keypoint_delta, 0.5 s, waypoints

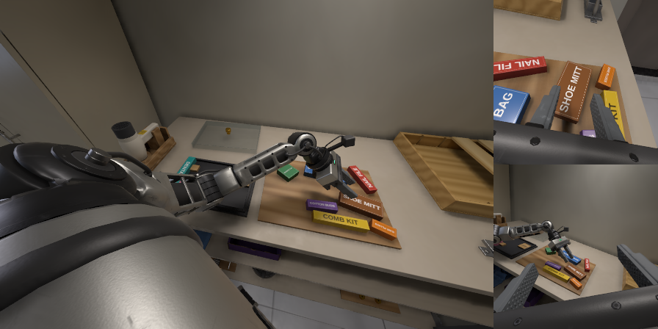R 376 143 -93, -19 7 98, 88 -43 20, 110. L 308 388 304, 77 57 -27, -33 0 -95, 43. Base. Head 42 44. Camera 473, 0 69 72, 100 0 0

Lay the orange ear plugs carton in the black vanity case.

R500500500 L581514425468495462496495449 B500500500 E499500
